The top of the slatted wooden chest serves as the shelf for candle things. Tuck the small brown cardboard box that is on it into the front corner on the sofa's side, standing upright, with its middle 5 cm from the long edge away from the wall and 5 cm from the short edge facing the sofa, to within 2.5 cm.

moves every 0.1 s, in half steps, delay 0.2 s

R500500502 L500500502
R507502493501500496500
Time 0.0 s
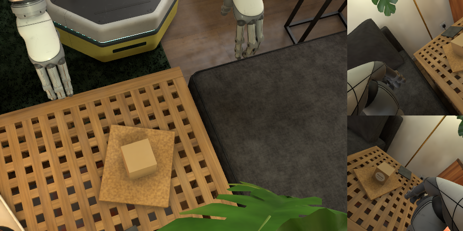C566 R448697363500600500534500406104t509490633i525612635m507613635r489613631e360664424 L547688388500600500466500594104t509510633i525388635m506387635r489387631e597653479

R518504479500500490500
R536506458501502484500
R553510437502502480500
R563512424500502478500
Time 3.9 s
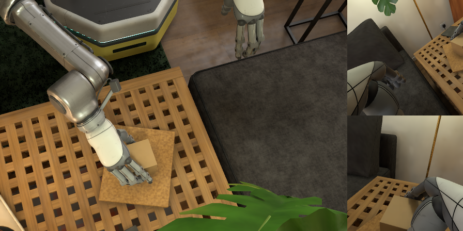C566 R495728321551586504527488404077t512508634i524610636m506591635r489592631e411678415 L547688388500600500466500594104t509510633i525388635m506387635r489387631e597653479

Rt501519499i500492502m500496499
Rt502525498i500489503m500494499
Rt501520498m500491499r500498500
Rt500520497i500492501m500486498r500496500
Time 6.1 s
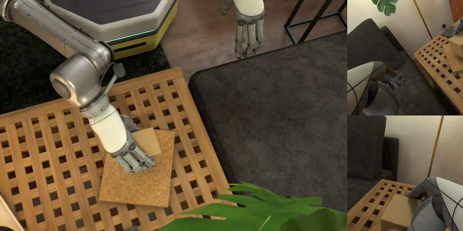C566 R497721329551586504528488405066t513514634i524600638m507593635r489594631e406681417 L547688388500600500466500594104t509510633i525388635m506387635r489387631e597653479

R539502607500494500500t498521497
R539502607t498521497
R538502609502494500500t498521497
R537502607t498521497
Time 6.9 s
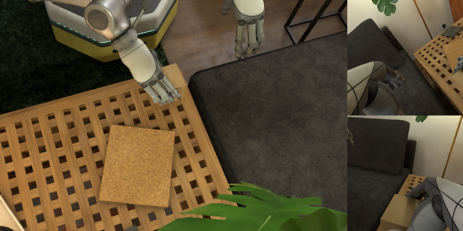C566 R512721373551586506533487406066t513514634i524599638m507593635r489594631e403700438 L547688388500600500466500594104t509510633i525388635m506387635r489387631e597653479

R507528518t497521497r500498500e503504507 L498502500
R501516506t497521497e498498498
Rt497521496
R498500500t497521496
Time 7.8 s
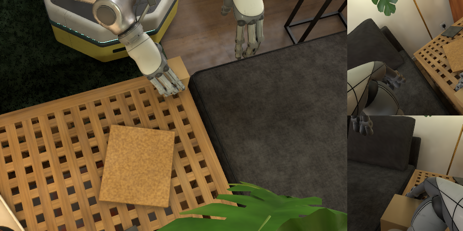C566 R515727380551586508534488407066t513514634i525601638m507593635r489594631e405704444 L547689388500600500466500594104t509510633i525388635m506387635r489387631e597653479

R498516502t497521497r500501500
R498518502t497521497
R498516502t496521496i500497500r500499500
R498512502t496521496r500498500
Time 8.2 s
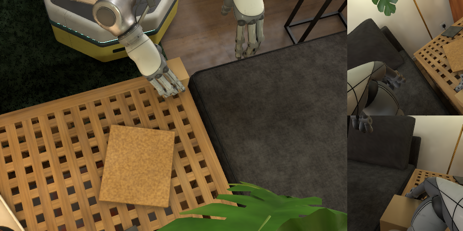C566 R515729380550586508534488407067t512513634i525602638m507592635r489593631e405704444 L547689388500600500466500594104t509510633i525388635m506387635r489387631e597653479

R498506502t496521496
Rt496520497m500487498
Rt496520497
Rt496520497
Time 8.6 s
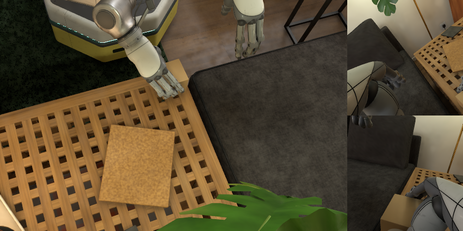C566 R515731381551586507534488407066t513514634i525600638m507593635r489594631e405705445 L547688388500600500466500594104t509510633i525388635m506387635r489387631e597653479

Rt496520497
Rt498510499i500499500m500493499r500499500
Rt500501500i499500500m500499500r500499500
Rt500499500i500501500m500501500r500501500
Ri500501500
R498498502t500499500i500501500m500501500r500502500
R496488501i500501500m500501500r500502500
R492470499t499496500i500502500m500505500r500505500
R488452498t498489500i500506499m499509500r500508500
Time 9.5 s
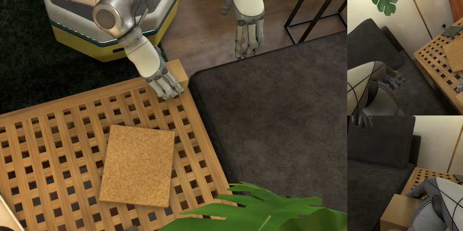C566 R514731381550586508534488407071t512512634i525602637m507595635r489596631e405705445 L547689388500600500466500594104t509510633i525388635m506387635r489387631e597653479

R484434499t497484500i500507498m499511500r500510500
R478416500t497484500i500506498m499511500r500511500e479474461
R469410502t498488499i500504499m500509500r500509500e471470460
R456416508r500506500e461472468
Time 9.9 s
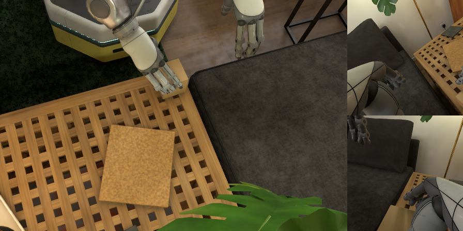C566 R512719380551586507534488407092t510498634i525607636m507605635r489605631e402703443 L547689388500600500466500594104t509510633i525388635m506387635r489387631e597653479

R453434511i500505499e461476478
R461458511e468482486
R475480505
R489494504
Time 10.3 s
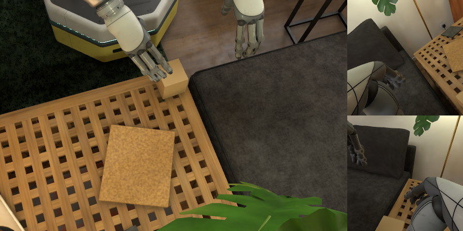C566 R503703382551586507534488407104t509490633i525611635m507612635r489613632e395698437 L547688388500600500466500594104t509510633i525388635m506387635r489387631e597653479

hold
hold
hold
hold
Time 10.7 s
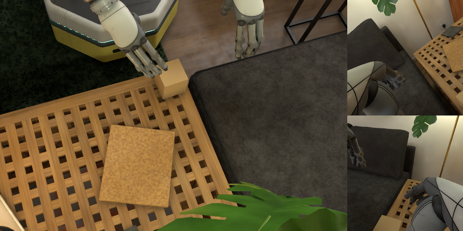C566 R501701382551586507534488407104t509490633i525612635m507612635r489613632e392697437 L547689388500600500466500594104t509510633i525388635m506387635r489387631e597653479

hold
hold
hold
hold
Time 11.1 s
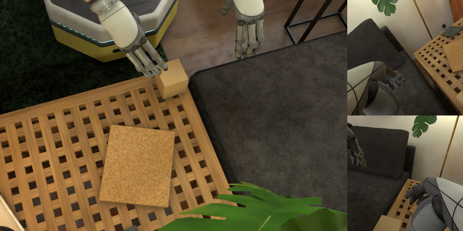C566 R501701382551586507534488407104t509490633i525612635m507612635r489613632e392697437 L547689388500600500466500594104t509510633i525388635m506387635r489387631e597653479

hold
hold
hold
hold
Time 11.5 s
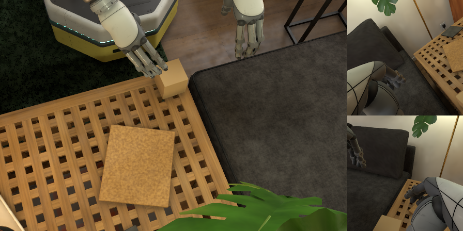C566 R501701382551586507534488407104t509490633i525612635m507612635r489613632e392697437 L547689388500600500466500594104t509510633i525388635m506387635r489387631e597653479

done
